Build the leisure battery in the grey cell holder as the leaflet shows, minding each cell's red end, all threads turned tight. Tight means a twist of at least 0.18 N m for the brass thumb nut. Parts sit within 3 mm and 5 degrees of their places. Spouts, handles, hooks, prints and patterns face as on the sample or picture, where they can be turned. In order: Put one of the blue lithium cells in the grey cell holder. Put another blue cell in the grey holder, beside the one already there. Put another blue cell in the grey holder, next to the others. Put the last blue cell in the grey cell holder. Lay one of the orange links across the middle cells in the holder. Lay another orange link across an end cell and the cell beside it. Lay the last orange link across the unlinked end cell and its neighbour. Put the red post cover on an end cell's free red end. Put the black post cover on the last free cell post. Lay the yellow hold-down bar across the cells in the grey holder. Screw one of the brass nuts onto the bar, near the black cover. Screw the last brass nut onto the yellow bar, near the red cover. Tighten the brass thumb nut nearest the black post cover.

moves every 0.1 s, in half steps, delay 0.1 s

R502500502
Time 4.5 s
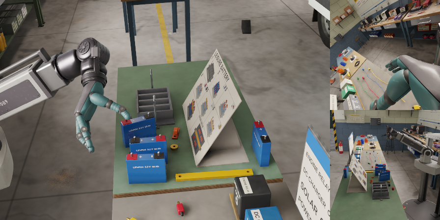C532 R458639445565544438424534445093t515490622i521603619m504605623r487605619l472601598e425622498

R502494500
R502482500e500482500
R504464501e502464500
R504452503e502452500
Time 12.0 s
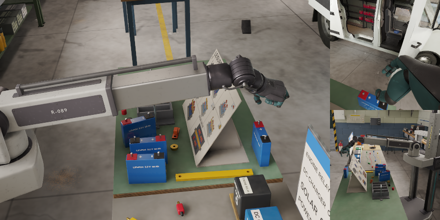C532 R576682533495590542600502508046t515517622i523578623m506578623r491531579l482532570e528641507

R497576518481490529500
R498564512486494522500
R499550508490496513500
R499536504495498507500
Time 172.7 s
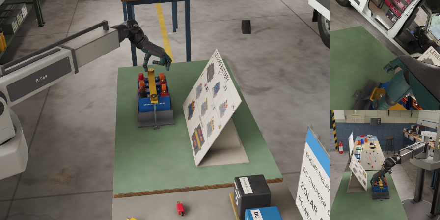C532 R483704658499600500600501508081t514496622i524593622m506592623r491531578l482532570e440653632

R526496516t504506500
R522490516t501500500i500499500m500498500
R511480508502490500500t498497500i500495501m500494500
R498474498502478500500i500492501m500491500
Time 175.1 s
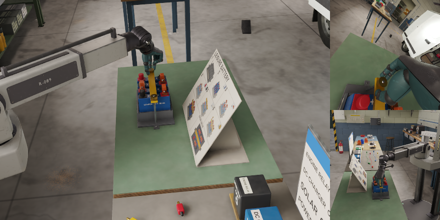C532 R475704655499600501535500594030t516518622i524563623m506564623r491532578l482532571e450654610

Rt499507500m500501500
Rt499507500
Rt500506500i500501500
Rt500506500
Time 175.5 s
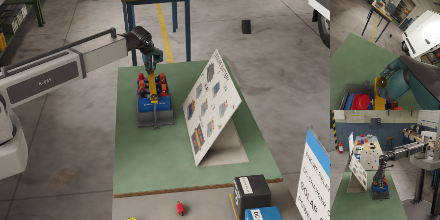C532 R475704654499600501535500594024t515525622i524564623m506565623r491532578l482532571e450654610

Rt501508498i499497500m500495499r500499499l501500499
Rt501516495i498492499m500490497r500499496l501499497
Rt502518494i498491498m500489496l502499496
Rt502521492i499490497m499488495r500499496l502499496
Rr500499496l502500496
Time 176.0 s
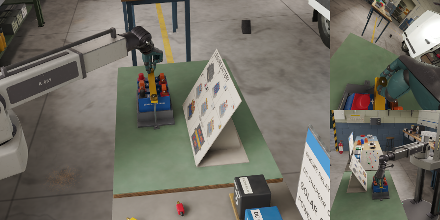C532 R475704654499600501535500594020t515528622i523563623m506563623r491531575l483531567e450654610

Rt502521492r500499496l501500496
R502498498500512500500t501522492m500488495r500499496l501499496
R502500498498538500500t501522491i498490497r500499496l501499496
R502500498498562500500t502523491r500499496l501500497
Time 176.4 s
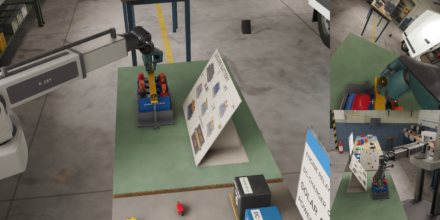C532 R475704654499600500541500591019t515528622i524562622m506563623r492530571l484530562e447654611

R502498498500572500500m500487494r500499496
R502498498500574500500t504525490i498489497m499485493r500499496l500501498
R505500497500574500500t505526489r500500496
R503500496500574500500t505527489i498488497m499484493r500500496l500501498
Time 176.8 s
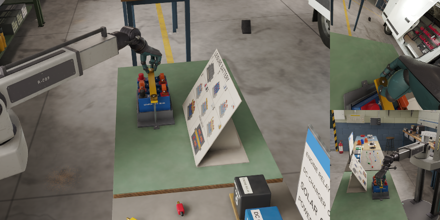C532 R475704654499600500580501560019t513528622i524562622m506564623r492528567l484531558e437653617

R503498496498574500500
R503498496498576500500t505527488m499483492r500500497
R503500496498576500500i497488496
R503500494500564500500
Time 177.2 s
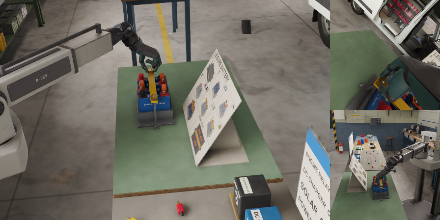C532 R475704654500600500599500511019t512529621i525561622m506565623r492529565l483531556e432653629

R503498494500536500500t509527489m499482492
hold
Rt512527488
hold
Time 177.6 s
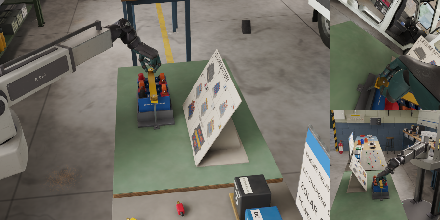C532 R475704655500600501599500489018t509529621i525560622m505564623r492529564l483531556e432654633

R501498494500506502500
R501498494500518502500
R503498494500528502500t512527488i497488496
R503498494500532502500
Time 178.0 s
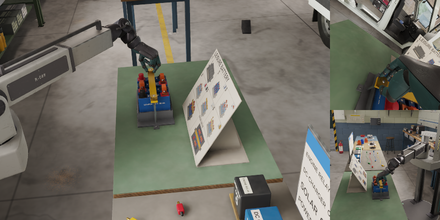C532 R475704654500600501598500481018t511530621i525561622m505564623r492529564l483531556e432653636

R501498494500534502500
R501498494498534500500t513527488i496487496
R501498494498530500500
R501498494500524502500
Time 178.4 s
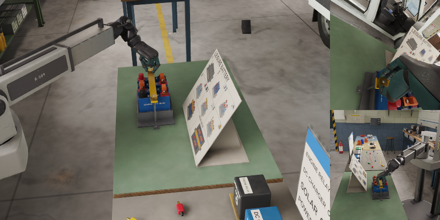C532 R475704654500600500593500462017t511529621i525561622m505563623r492529564l483531556e433653640

R500498498500500500500t514528488
hold
hold
Rt515528488
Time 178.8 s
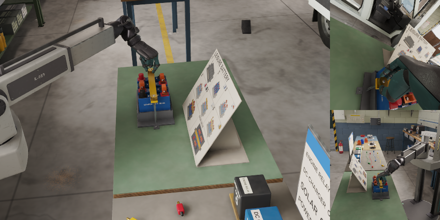C532 R475704654501600500591499458017t511529621i525561622m505563623r492529564l483531556e433654642

hold
Rt514527488m500484493
R501498496500498502500t507513496i498494498m501492497r500500499
R501496494499492504500t499500500i500501500m501500500r500499500
R501494492499492504500t499500500m500501500r499500500
Rt500499500r500500499
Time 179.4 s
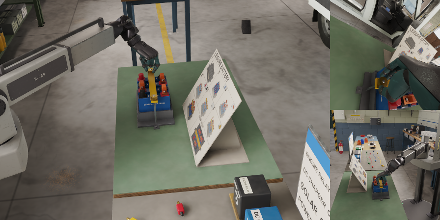C532 R475703654500600500593500462022t511527622i526563623m505564623r492528565l483531556e433653641

Rt500500499i499500500m499501500r500501500
Rt500500499i499500500m500502500
Rt500496499i500504500m500505500r500500501l500500502
R500500500502498500500t502494500i499509500m501507500r500500505l500500506
Rt503496501i499509500r500499506l499500509
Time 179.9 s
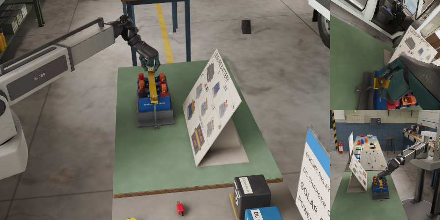C532 R475703653500600500593500462028t512524621i525566623m504568623r492529566l483531557e433653640

Rt503499501i499504500m501503500r499502508l499501510
Rm501501500r499502506l499501505
R503488496r499502505
R503468494500496500500l500501502
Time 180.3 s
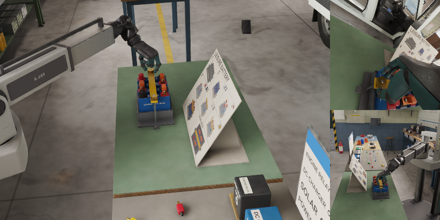C532 R475703654500600500593500463036t515522622i524573623m506572623r492530575l482532566e433653640

R504456476500482500500r500501502l500500504
R506458450500464500500
R508474426500446500500l500500501
R508486412500432500500l501500501
